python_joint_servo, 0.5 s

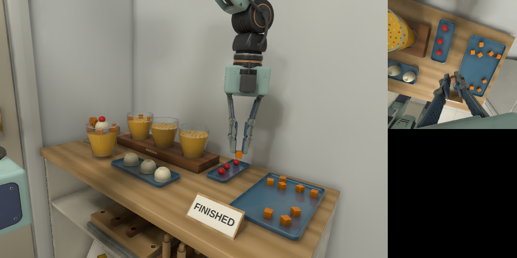R joints 13 33 -11 95 7 52 -59, 515 -189 122, 0 -1 -100, 54 -84 0, 15. Torso joints 409. Base. Camera -2 -445 298, 77 59 -25, 62 -78 6
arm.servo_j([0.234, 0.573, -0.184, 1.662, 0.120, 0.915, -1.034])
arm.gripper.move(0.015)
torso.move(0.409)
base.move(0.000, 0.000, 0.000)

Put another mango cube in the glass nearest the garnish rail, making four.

arm.servo_j([0.035, 0.479, -0.140, 1.696, 0.076, 0.971, -0.842])
arm.gripper.move(0.013)
